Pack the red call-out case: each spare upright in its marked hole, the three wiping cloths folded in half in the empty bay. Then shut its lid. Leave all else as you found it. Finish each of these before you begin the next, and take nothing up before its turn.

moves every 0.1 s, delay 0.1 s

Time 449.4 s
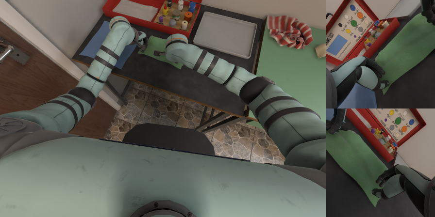C573 R513632350500600501537499593015t513525604i518553605m503553605e567590285 L470632368500600500464500407017t513475604i518446605m504445606e422605287 E508566

R501487499 L500487498i500501500m500501500
R501487499 L500486498
R500487499 L500487499
R500488499 L501488498
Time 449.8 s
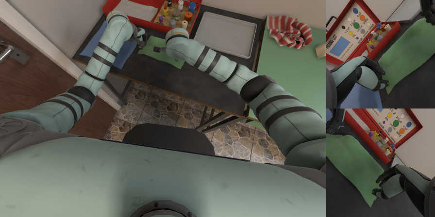C572 R513626350500600501537499593015t513525604i518553605m503553605e567589286 L470627368500600500464500407016t513475604i518447605m504447605e421604288 E508566

R500490499 L501489498
R501492499 L500492498500501500500
R501495499 L500495498
hold
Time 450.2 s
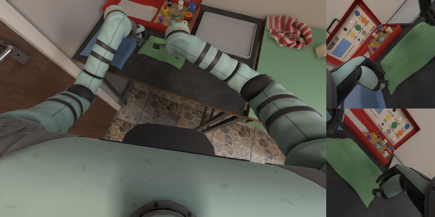C572 R513623350500600501537499593015t513525604i518553605m503553605e567588287 L470623368500600500463500407016t513475604i518447605m504447605e421603289 E508566

hold
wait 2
R500502499 L501502501
R500507499e501498501 L502507503
R501511499 L502511503
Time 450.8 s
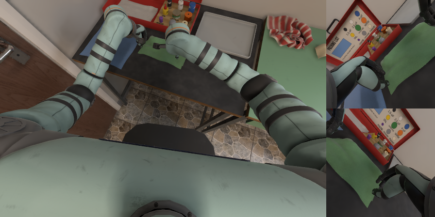C572 R513624350500600501537499593015t513525604i518553605m503553605e567588287 L470624368500600500463500407015t513475604i518447605m504447605e421603289 E508566

R501513499500500501500 L502513504
R501515499 L501514503
R501514499 L501514502
R500512499 L501512500
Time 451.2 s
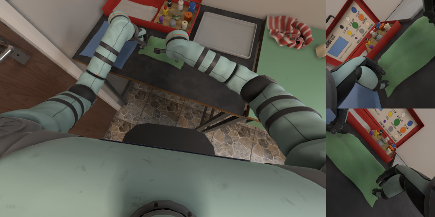C572 R513630350500600500537500593015t513525604i518553605m503553605e567589286 L470630370500600500463500407015t513475604i518447605m504447605e422604289 E508566

R500509499 L500508499
L500504498
hold
hold
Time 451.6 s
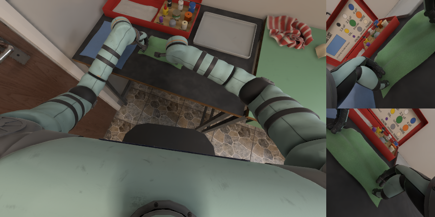C572 R513634350500600500537500593015t513525604i518553605m503553605e566590285 L471635370500600500463500407015t513475604i518447605m504447605e423604288 E508566

R501499499
hold
hold
L500498500
hold
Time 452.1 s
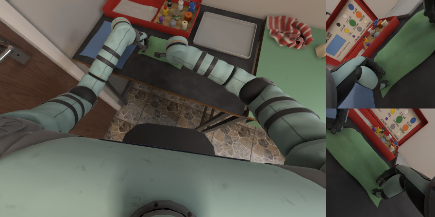C572 R513635351500600500537500593015t513525604i518553605m503553605e567590285 L471635370500600500463500407015t513475604i518447605m504447605e423604288 E508566

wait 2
L501499499
R500500499
R500501499 L500500499
R501501499
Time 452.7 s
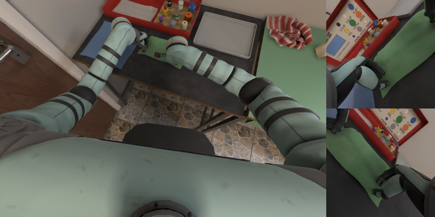C572 R513635351500600501537500593015t513525604i518553605m503553605e566590285 L471635371500600500463500407015t513475604i518447605m504447605e423604288 E508566

R501502499 L500500499
hold
R500501498m501501500
Rt500501500i499500500
R500501499499500500500m500501500
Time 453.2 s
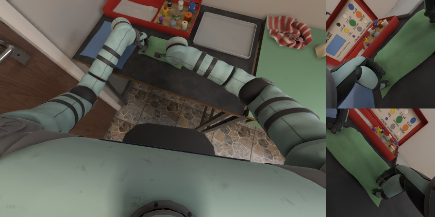C572 R513635351500600501537499593015t513525604i518553605m504553605e566591285 L471635371500600500463501407015t513475604i518447605m504447605e423604288 E508566

hold
Rm500502501 Lt500499500
R501501498
R500501495 L499500496
R498501493 L498500492
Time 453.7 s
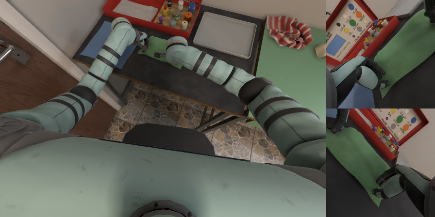C572 R513635351500600500537500593015t512526604i517553605m504553605e566591285 L471635371500600500463501407015t513475604i518447605m504447605e423604288 E508566

R497501491 L497500490
R497501490i500498500m500499501 L496500490
R497501490 L496501490i500500501
R497501490i500498500m500497500 L497501490t500501500
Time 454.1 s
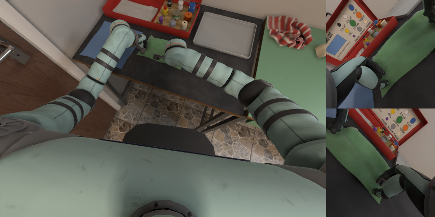C572 R512635348500600501537499593016t513526604i517554606m504556606e566592284 L469635368500600501463501407015t513474604i518447605m504446605e421606285 E508566

R497502490 L497501490
R496502491i501500500m499496500 L496501490i500502499
R496501491m499496500 L496501490i500504499
R497501490 L497501490i500504499
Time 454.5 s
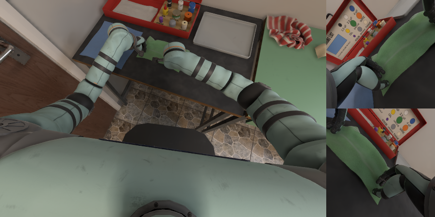C572 R511635345500600501537499593015t513526604i517552606m504555606e566594283 L468635364500600501463501407017t513475604i518444606m504447605e419607282 E508566

R497501490i500501500m500497499 L497500490
R497501490 L497501490i500503499
R497501490m501495499 L497501489i499504498
R497501491m501496499 L496501489
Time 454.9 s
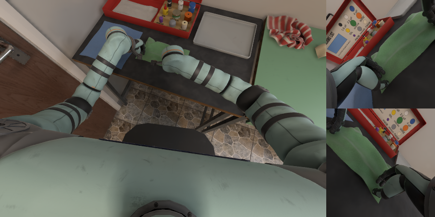C572 R509635341500600501537499593015t513526604i518553606m503554606e566595281 L466635360501600501463501407017t513475604i518444606m504446606e417609279 E508566

R496501490t500499500 L496501490
R496501490 L496501490i500499500m500503499
R497501491m500496499 L496501490i501498501m500505499
R497501491t500498501 L496501490
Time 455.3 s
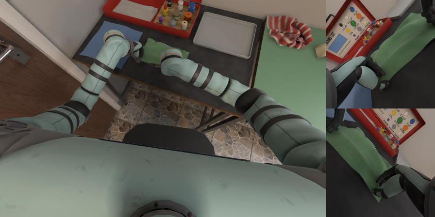C572 R508635338500600501537499593014t513527604i518554606m504553605e565597280 L465635357500600501463501407016t513475604i517449604m503443606e415610276 E508566

R497501493i499496499m500499499 Lm500506499
Rt500499500i499494499m500502500
Ri499492499 Lm500506498
Rt500501500i500491498m500502501
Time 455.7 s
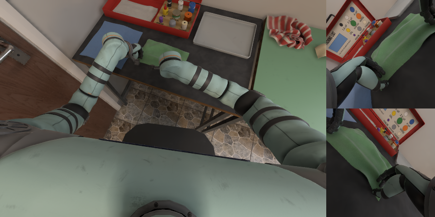C572 R507635336500600501537499593017t513525605i518558606m504551604e565598279 L464635355500600501463501407016t513475604i518447605m503446605e414610275 E508566

Rt501500500m500502501 L500500498t500501500i500499500m500503499
R500500497t500494500i500498498m500507501 L500499498t500507500i499492500m500493500
R500497498t500488500i500507499m500513500 L500496499t500512500i499485500m500485501
R501493500t500488500i500513500m500515500 L501491500t500511500i499483499m500485501
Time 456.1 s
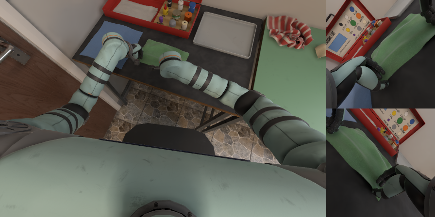C572 R507635336500600500537500593016t513524605i518552605m504554605e565598279 L464635354500600500463501407017t513477604i518445605m503448604e414610274 E508566

R501488502 L502487502i500491500
R503485505m500503500 L504485506i501499500
R505485509m500499500 L507486510t500502500i501503500
R507488514 L508488514i500503500
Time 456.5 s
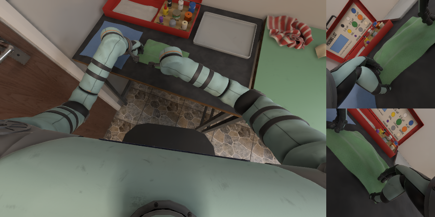C572 R508631337500600500537500593041t513513605i518565605m504568605e565598279 L465631356500600500463500407042t512487604i517431605m503434605e415609277 E508566

R508491517 L509490517
R508493518e504487511 L510492518
R509494518 L510494518
R510496518 L510496519
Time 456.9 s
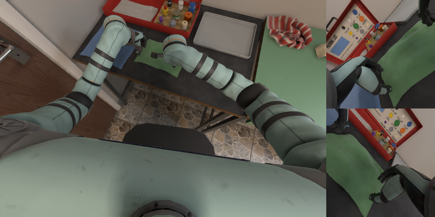C572 R511627345500600500537500593041t513512605i518565605m504566605e566593283 L469627363500600500463500407042t512488604i518433605m503433605e419606285 E508566

R509498518 L510497519
R509499518 L509499519
R509501518 L509501519
R508505516 L509504517
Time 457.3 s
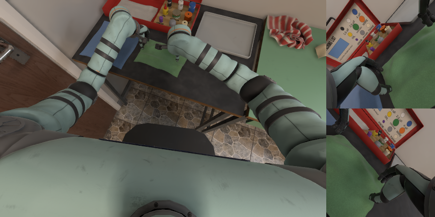C573 R515627353500600500537500593041t513512605i518565605m504566605e566589286 L473627372500600500463500407042t512488604i518434605m503433605e424602292 E508566

R507509513 L508508514
R505511508 L505511509
R502512503 L502512504
R500509500 L501510500
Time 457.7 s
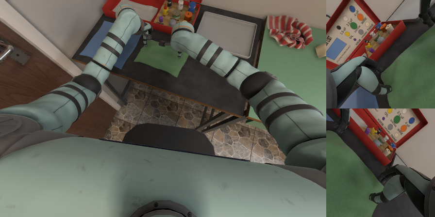C573 R518631360500600499537501593041t513512605i518565605m504566605e566587287 L476631379500600500463500407042t512488604i518434605m503433605e429599295 E508566

R500506499 L500507499
R500503499i500501501 L500503499
hold
hold
